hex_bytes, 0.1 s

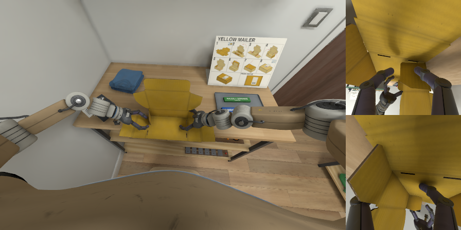R 63 574 335, -60 69 40, -34 24 -91, 69, tips 0 -43 146, 0 43 147. L -150 560 311, 66 74 12, -25 7 97, 45, tips 0 33 147, 0 -29 147. Base. Head 5 57. Camera 601, 0 84 54, 100 0 0

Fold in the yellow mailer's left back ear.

8008008008008008006B58008008008008008008FD82F71E7BC7AA812A498007EA7FC800800800800800800800800
